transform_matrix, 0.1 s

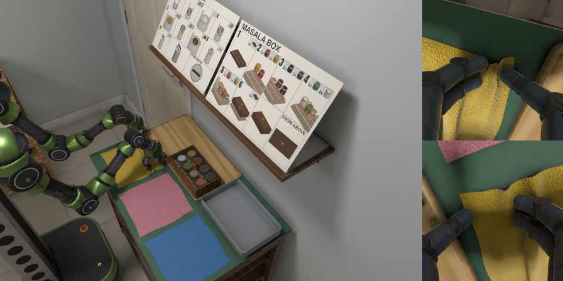R 595 -107 17, 0 0 -100, -99 15 0, 41, tips 0 -29 145, 12 30 146, -12 28 146. L 598 99 16, 0 0 -100, 99 13 0, 15, tips 0 16 144, 12 -14 145, -12 -18 145. Base. Camera 228 -1177 1343, 38 58 -72, 84 -55 0
right matrix: -0.147 -0.989 0.005 0.595 -0.989 0.147 0.001 -0.107 -0.001 -0.005 -1.000 0.017; gripper: 0.041; thumb: 0.000 -0.029 0.145; index: 0.012 0.030 0.146; middle: -0.012 0.028 0.146
left matrix: -0.132 0.991 0.000 0.598 0.991 0.132 -0.004 0.099 -0.004 0.000 -1.000 0.016; gripper: 0.015; thumb: 0.000 0.016 0.144; index: 0.012 -0.014 0.145; middle: -0.012 -0.018 0.145
base: 0.000 0.000 0.000

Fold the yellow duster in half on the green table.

right matrix: -0.147 -0.989 0.001 0.595 -0.989 0.147 0.000 -0.108 0.000 -0.001 -1.000 0.019; gripper: 0.033; thumb: 0.000 -0.024 0.145; index: 0.012 0.026 0.146; middle: -0.012 0.024 0.146
left matrix: -0.132 0.991 -0.002 0.598 0.991 0.132 -0.003 0.098 -0.003 -0.002 -1.000 0.018; gripper: 0.022; thumb: 0.000 0.020 0.145; index: 0.012 -0.019 0.146; middle: -0.012 -0.021 0.146
